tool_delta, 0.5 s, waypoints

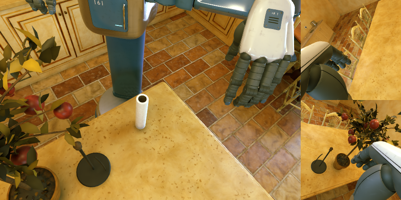R -253 352 605, 0 100 0, -15 0 -99, 136, tips 21 -15 175, 30 148 177, 6 149 178, -18 150 173, -40 147 146. L 250 392 339, 1 100 -1, 19 1 98, 136, tips 22 12 176, 30 -145 178, 6 -145 178, -18 -146 173, -40 -144 147. Camera 1043, 7 84 54, 100 -8 0

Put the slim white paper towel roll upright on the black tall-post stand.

R500500500500500500500 L544492545516494533468t500484500i500514500m500516500r500515500l500512506
